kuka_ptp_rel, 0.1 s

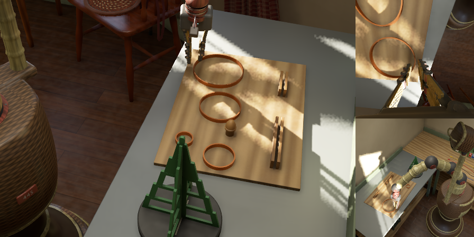R joints -69 37 13 88 12 38 -67, 239 639 74, -9 12 -99, -80 -60 0, 21. Torso joints 167. Camera 969 -324 963, -46 55 -70, 76 65 1

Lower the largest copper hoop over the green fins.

PTP_REL {A1 0.02, A2 0.56, A3 0.40, A4 -0.17, A5 0.23, A6 -0.77, A7 -0.30}
GRIP(17.6)
